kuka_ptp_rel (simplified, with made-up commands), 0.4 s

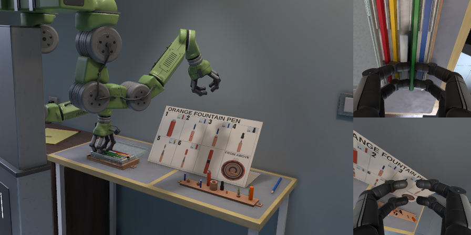R joints 5 -12 85 64 46 -127 84, 595 -243 360, 56 -4 -82, 59 -68 44, 14, tips 18 -15 131, 18 15 130, -18 15 131, -18 -16 131. L joints -13 -40 50 91 43 -130 72, 335 158 37, -2 8 -100, -97 -23 0, 5, tips 18 11 130, 18 -10 130, -18 -11 130, -18 10 130. Torso joints 808. Base. Camera -574 -1180 598, 70 67 -23, 70 -72 4

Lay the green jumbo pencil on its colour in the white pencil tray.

R: PTP_REL {A1 -0.01, A2 0.07, A3 -0.03, A4 -0.05, A5 -0.02, A6 0.02, A7 0.00}
R: GRIP(14.0)
L: PTP_REL {A1 0.03, A2 0.09, A3 -0.11, A4 -0.09, A5 -0.12, A6 0.19, A7 -0.14}
L: GRIP(2.3)
L: SET_index({index_x 0.0, index_y -2.7, index_z 0.8})
L: SET_middle({middle_x 0.0, middle_y -2.2, middle_z 1.1})
L: SET_ring({ring_x 0.0, ring_y 2.4, ring_z 1.1})
